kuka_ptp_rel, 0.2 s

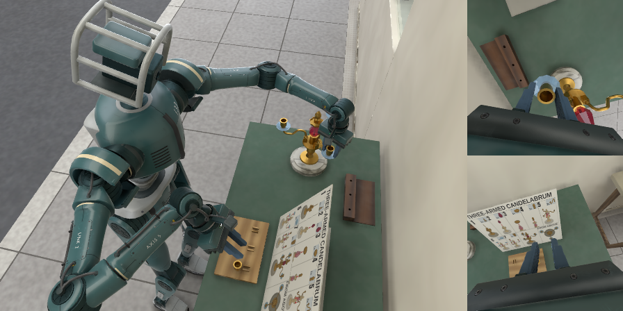R joints 94 66 -76 133 72 -82 -120, 441 -219 373, 59 9 -80, 14 -99 -2, 25. L joints 77 44 -75 66 -102 93 -90, 567 347 212, -1 3 -100, -93 36 2, 38. Torso joints 486. Base. Camera 615 -630 1254, -27 60 -76, 92 39 -2

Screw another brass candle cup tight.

L: PTP_REL {A1 -0.62, A2 -0.08, A3 1.14, A4 0.01, A5 -0.65, A6 0.40, A7 22.67}
